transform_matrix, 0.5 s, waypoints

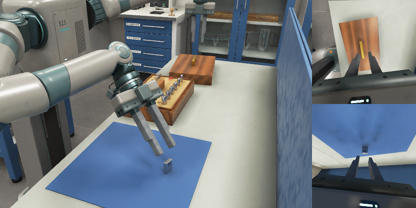R 613 -346 73, 62 -28 -74, 45 89 4, 34. L 531 402 164, 0 0 -100, 99 11 0, 32. Base. Camera 788 -891 484, -30 84 -45, 94 34 0
right matrix: -0.646 0.451 0.616 0.613 0.355 0.892 -0.280 -0.346 -0.676 0.038 -0.736 0.073; gripper: 0.034
left matrix: -0.110 0.994 -0.001 0.531 0.994 0.110 -0.001 0.402 -0.001 -0.001 -1.000 0.164; gripper: 0.032
base: 0.000 0.000 0.000

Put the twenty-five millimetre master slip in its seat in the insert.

right matrix: -0.436 0.815 0.382 0.617 0.769 0.558 -0.313 -0.350 -0.468 0.158 -0.870 0.071
left matrix: -0.110 0.994 -0.001 0.531 0.994 0.110 -0.002 0.403 -0.002 -0.002 -1.000 0.164
